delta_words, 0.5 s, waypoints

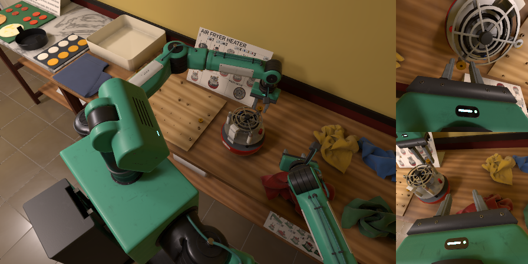R 358 787 465, 23 59 77, 96 0 -29, 52. L 284 843 737, -1 100 0, -92 -1 40, 37. Base. Camera 1887, 1 81 58, 100 -1 0

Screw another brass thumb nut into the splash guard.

R tipaway 0 L left 38 up 28 away 26 ccw 5 B500500500
